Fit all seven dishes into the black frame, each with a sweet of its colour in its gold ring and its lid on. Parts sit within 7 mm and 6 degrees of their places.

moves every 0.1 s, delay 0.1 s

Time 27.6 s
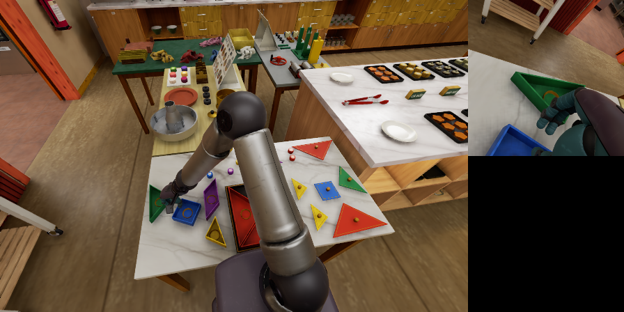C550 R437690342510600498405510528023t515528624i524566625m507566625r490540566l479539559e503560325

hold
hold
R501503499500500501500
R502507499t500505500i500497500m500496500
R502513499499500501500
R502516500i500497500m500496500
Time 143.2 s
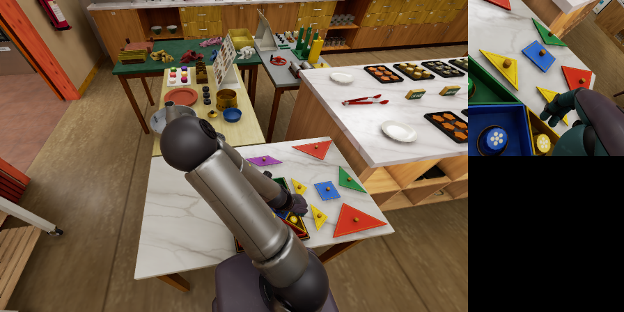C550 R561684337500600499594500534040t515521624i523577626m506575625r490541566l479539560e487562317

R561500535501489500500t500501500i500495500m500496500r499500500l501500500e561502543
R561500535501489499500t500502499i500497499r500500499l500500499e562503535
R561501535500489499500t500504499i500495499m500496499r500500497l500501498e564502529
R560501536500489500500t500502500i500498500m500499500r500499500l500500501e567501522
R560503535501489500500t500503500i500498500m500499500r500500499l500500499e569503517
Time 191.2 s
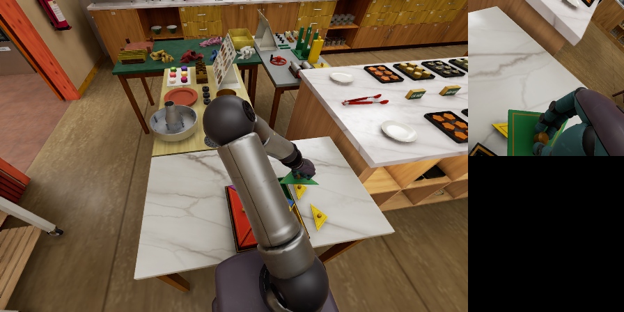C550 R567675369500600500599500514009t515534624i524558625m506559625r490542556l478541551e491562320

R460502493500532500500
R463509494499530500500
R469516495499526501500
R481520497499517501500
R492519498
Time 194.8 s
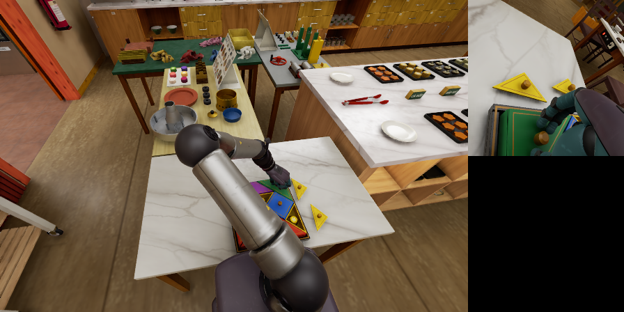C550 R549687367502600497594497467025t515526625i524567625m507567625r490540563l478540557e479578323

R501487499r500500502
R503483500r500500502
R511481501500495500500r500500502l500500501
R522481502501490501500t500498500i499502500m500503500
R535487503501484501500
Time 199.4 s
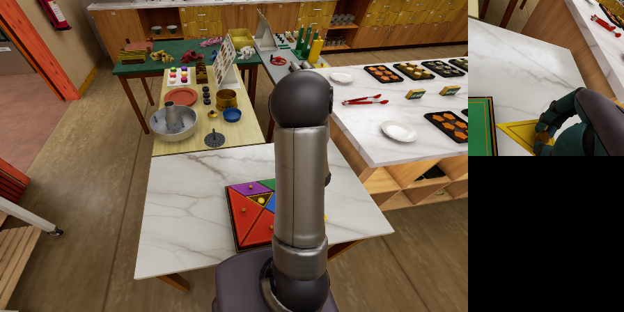C550 R574676358500600500540500591009t515536624i524560625m506561625r490542557l479541552e531545316

R494500483500467501500t501508498r500501499
R494499484500467500500t501509497i499495499m500495498
R495500483500467500500
R495500484500467500500
R495500483500467501500
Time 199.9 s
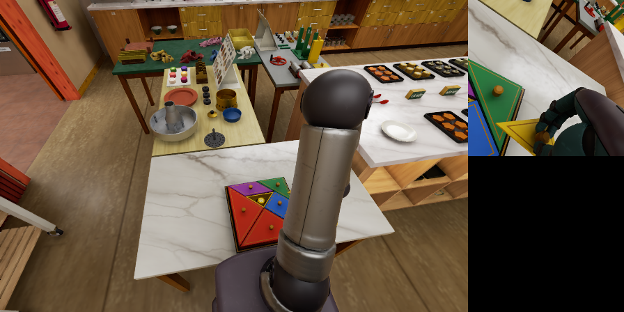C550 R571675352500600500491500600009t515536624i523560625m506561625r490543556l478541551e542545315

R495500483500467501500
R495499483500467501500
R494500483500467500500
R494499484500467500500
R494500484499467500500
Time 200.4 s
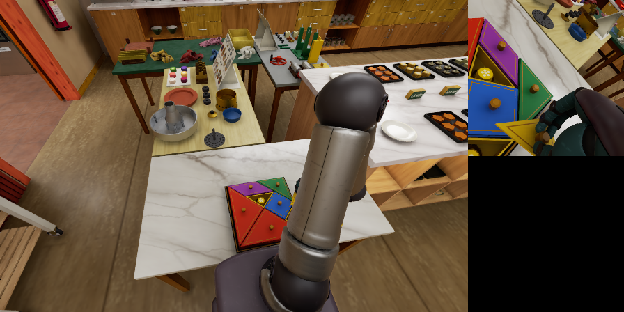C550 R568676345500600500445500583009t515536624i523560625m506561625r490543556l478541551e547547317

R495499484499467500500
R494500484500467500500
R494500484500467501500
R494500484500467501500
R495499484500467500500
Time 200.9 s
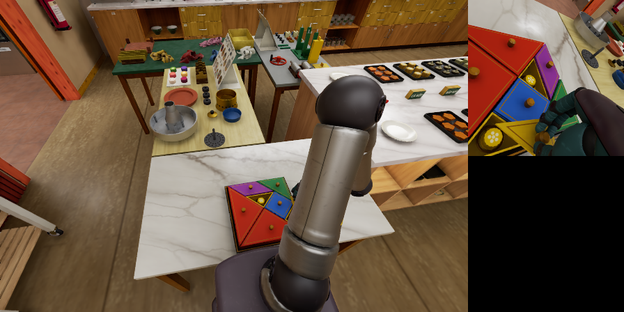C550 R566676338500600500411500546009t515536624i523560625m506561625r490543556l478541551e548549319

R494500484500467500500
R494501484500467500500
R494503485499467500500
R495508486499468500500
R496513487500471500500
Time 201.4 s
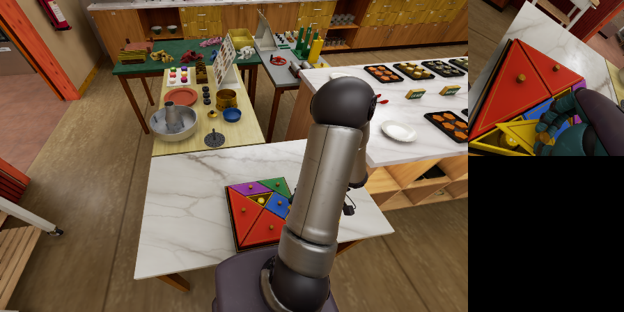C550 R563676332500600499400500497009t515536624i523560625m506561625r490543556l478541551e546551322

R497517490500481500500
R498517494
R499513497
R500506499
hold
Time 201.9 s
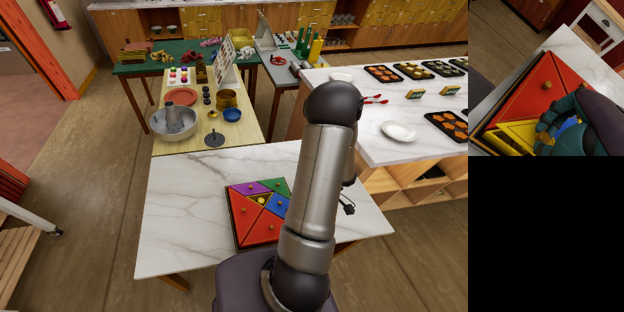C550 R562683329500600499403500476009t515536624i523560625m506561625r490543556l478541551e546556327

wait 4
R499500499
hold
hold
hold
R501502499500498501500
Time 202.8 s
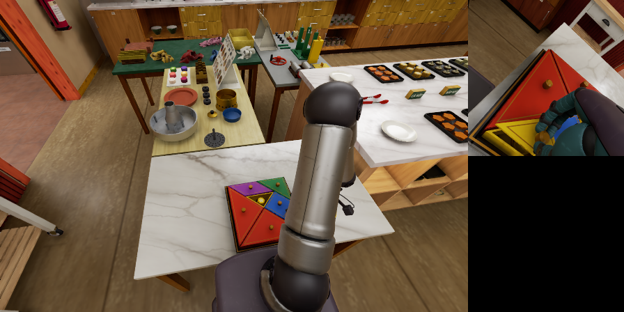C550 R562683329501600499403500476009t515536624i523560625m506561625r490543556l478541551e546556327

R502504499501496502500
R503507499501496502500
R502508498501497502500
R501509498500498501500
R500509499
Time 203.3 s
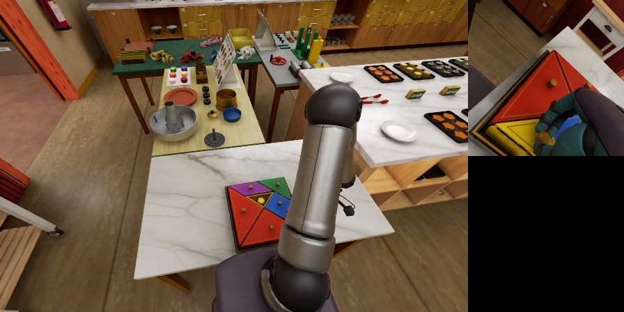C550 R563686329498600500404498472009t515536624i523560625m506561625r490543556l478541551e548558329

Rt500509497
R500503499
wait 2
Rt500504499i500497499m500498499
Rt501500500i500501500m500499500
Rt500498500i500502500m500502500
Rt500496500i500504500m500504500
Rt500493500i500506500m500507500r500499502l500499501
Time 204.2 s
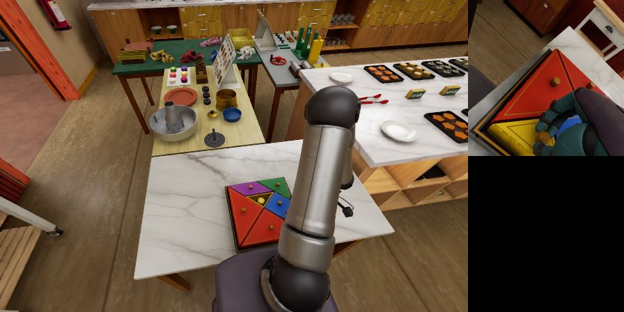C550 R563688329498600500404498471012t515534624i524561625m506562625r490543556l478541551e549560330

Rt500493500m500506500r500500504l501497503
Rm500502500r500499504l501498505
Rt500498500l500499503
R500498499r500497504l500500502
R500495499r500498504l500501503
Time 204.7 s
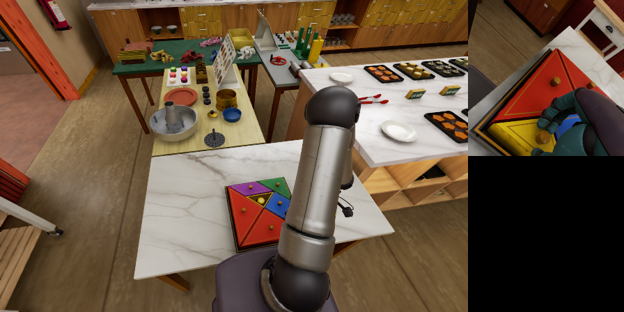C550 R563688329498600500404498471025t515527624i524567625m506567625r490542561l478539555e549560330

R500490499r500499504
R500485499r500500502l501500503
R507481501500503500500r500500502l500500502
R520477503500508500500
R537482506500514499500t500497500i500503500m500503500l500500501
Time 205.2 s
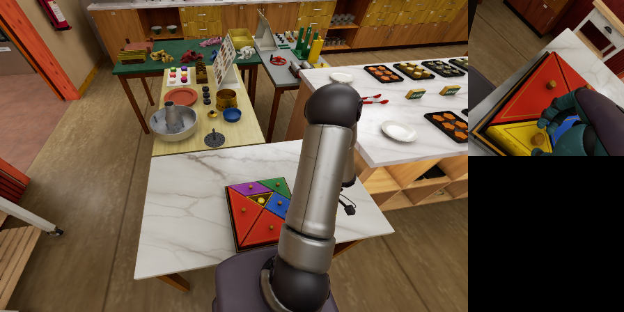C550 R564682329498600500404498473025t515527624i524567625m506567625r490540566l478539559e548556327

R552493509500518499500
R556509510500521499500
R554523510500521499500
R543529508500518499500
R529526505500513499500
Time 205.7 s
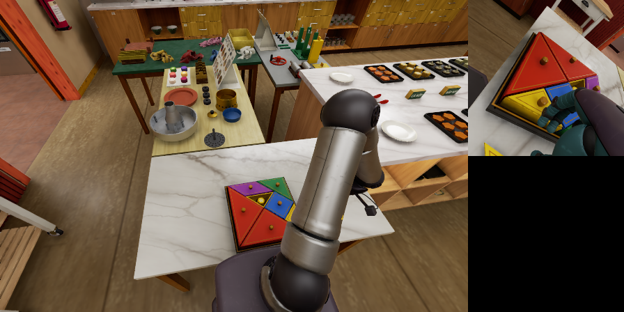C550 R585684333499600500400499501030t515524624i524570625m506570625r490540566l478539560e562565329

R516518502500508499500
hold
hold
R500500500501500500500
hold
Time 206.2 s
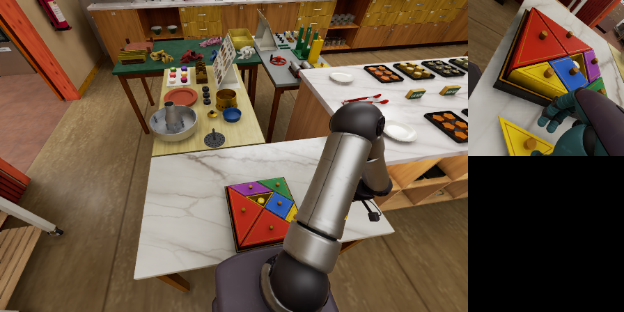C550 R591690334500600500401500510030t515524624i524570625m506570625r490540566l478539560e566569331

hold
R499503499
R499508499t500505500i500496500m500496500
R499515499
R500519499t500505500i500496500m500496500
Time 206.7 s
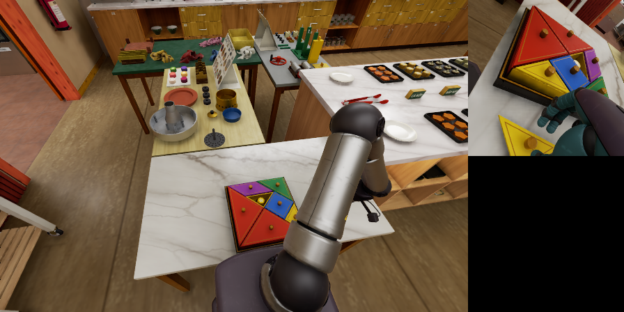C550 R591692335500600500401500510025t515527624i524567625m506567625r490540566l478539560e567571331

R500518499t500504500i500496500m500496500
R500514499t500504500i500496500m500496500
R499508499i500496500m500496500
Rt500504500i500495500m500496500
Rt500504500i500496500m500496500
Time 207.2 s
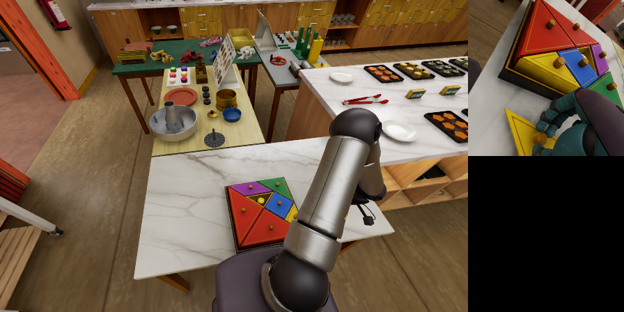C550 R591698335500600500401500510014t515532624i524561625m506561625r490540566l478539560e569575333

Rt500504500i500495500m500496500
Rt500499500i500500499m500496500
R500499499t500502500i500499500m501500500
R500493499t501507498i499497499m500499499r500500499l501500499
R500485499t501512497i499495499m500498498r500500497l501500497e498487493
R499472499t501508497e493478490
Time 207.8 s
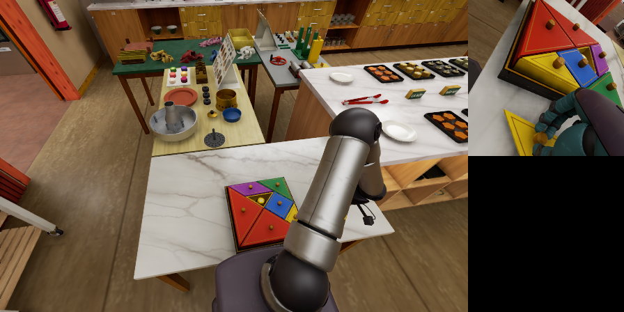C550 R591696335500600500401500510010t515534624i524560626m506559625r490540565l479539559e568574332

R499461499500501500500t501508498m500496499r500500497
R498455499500502500500m500496499r500500497l500500498
R495455500500504500500l500500498
R482463503500512500500r500500497l500500498
R469473507500521500500i499495498r500500497l501501498
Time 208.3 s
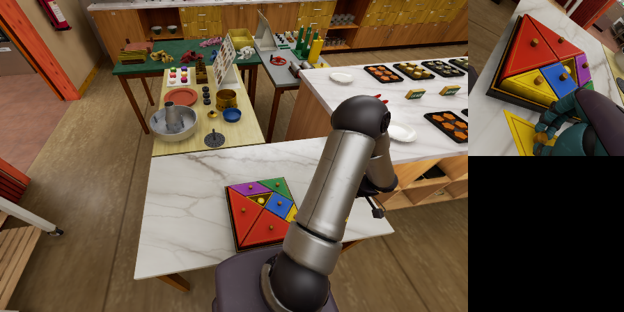C550 R589679335500600500401500516009t515534624i524559626m506559625r490540561l479539555e561561326

R456485510500529500500t501509497l501501498
R450493512500532500500m500496498r500501498l500501498
R447498513500533501500r500501498l500501498
R446499513501533500500t501510497i499494499
R446499513501533500500m500495498r500501498
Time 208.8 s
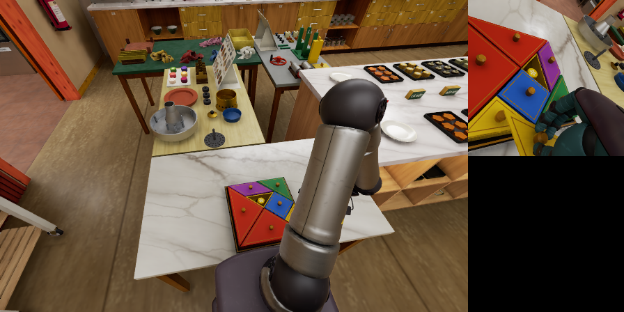C550 R568676341500600500419500558009t515534624i524559625m506559625r490541558l479541552e548549319

R446499513500533500500i499494498l500501499
R446499513500533500500r499501499
R447499513500533500500t502511497m499495498r499502499
R447499512501533500500
R448500512501533500500
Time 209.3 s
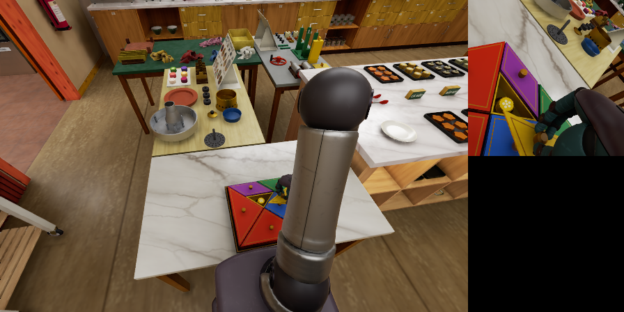C550 R545676347501600500457500590009t515534624i524559625m506558625r490543556l478542551e534541311

R452507510500531500500
R459514509500527500500
R473519505500518500500
R487519503
R498513501
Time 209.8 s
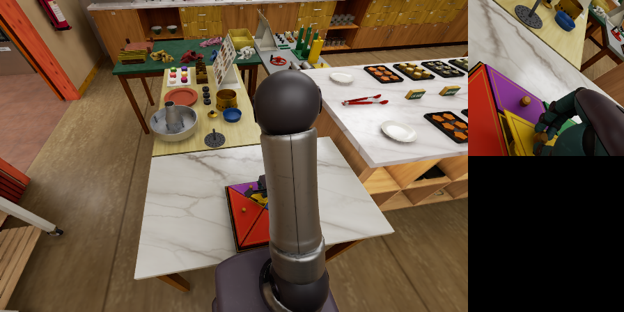C550 R529681351501600499490501599009t515535624i524559625m506558625r490543556l478542551e517544313

R501506500
hold
hold
hold
R502501500501501501500
R502502500502502502500
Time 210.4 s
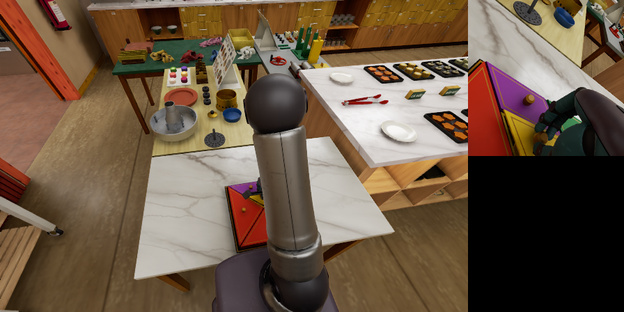C550 R529683351501600500490500600009t515535624i524559625m506558625r490543556l478542551e516546316

R503504499502503503500
R503505498502503503500
R502507498
R501507499501501501500
R501507499
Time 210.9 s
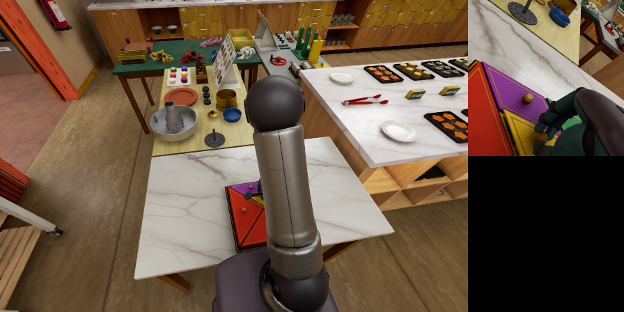C550 R530685351497600502494498600009t515535624i524559625m506558625r490543556l478542551e516550320

R501506499
R501504499
hold
hold
Rt501508498i499496499m500497499
Rt500503500i500498500m500499500
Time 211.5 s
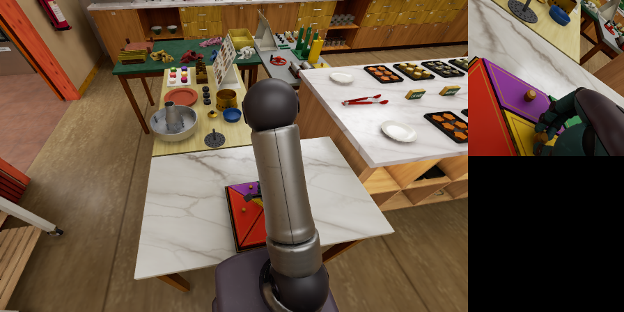C550 R530687351497600503494497600010t515534625i524559626m506559625r490543556l478542551e516552322

Rt500499500i500501500m500501500
Rt500497500i500503500m500503500
Rt500495500i500505500m500505500
Rt500493500i500508500m500508500r500498504l501498503
Rt500495500i500505500r500499504l500499503
Rr500498507l501498505
Rm500501500l500499503
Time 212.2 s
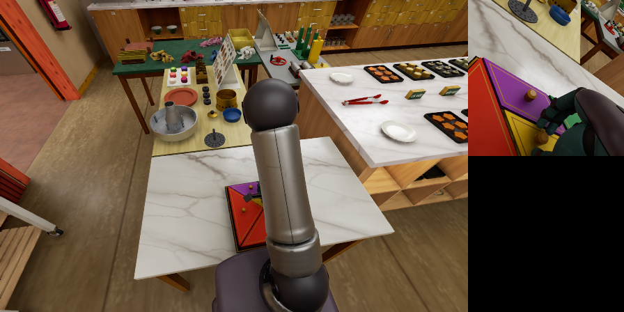C550 R530687351497600503494497600025t515527625i524567626m506567625r490541560l478541554e516552322

Rr500500504
Rr500500502l500500502
R500497499r500500502
R501493499r500500502
R501487499r500500502l500500502
R502482499
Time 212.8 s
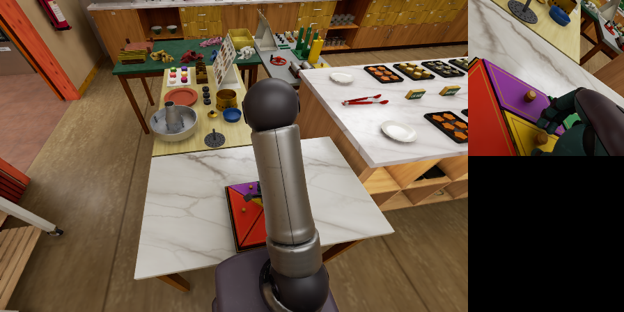C550 R530686351497600503494497600025t515527625i524567626m506567625r490541565l478540558e516550320

R509475496
R517469493499500499500t500495500i499505500m500505500l501499501
R526461490t500485500i499515500m500515500
R530455489499500499500
R530454488499500499500
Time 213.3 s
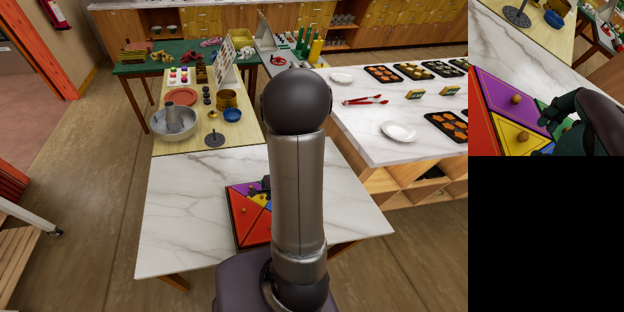C550 R536674349498600502494498600042t515518625i523576626m506576625r490540566l479539560e526536301

R528457488
R523466491499500498500
R517476494
R509487497499500499500
hold
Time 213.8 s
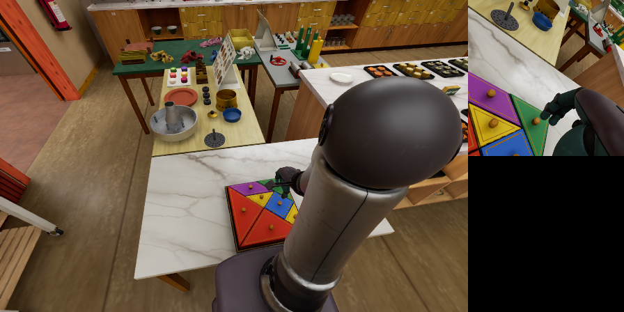C550 R546658345500600501494499600055t515512625i523582626m506582625r490540566l479539560e533530279

hold
hold
hold
hold
hold
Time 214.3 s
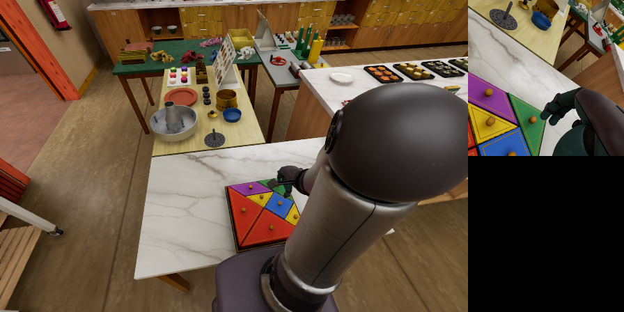C550 R546657345500600500494500600055t515512625i523582626m506582625r490540566l479539560e533529278

hold
hold
hold
hold
hold
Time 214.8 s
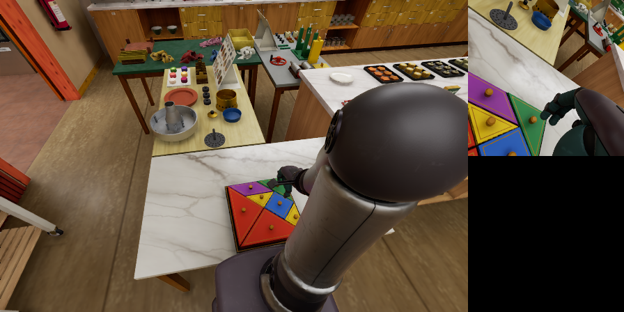C550 R546658345500600500494500600055t515512625i523582626m506582625r490540566l479539560e533529278

done
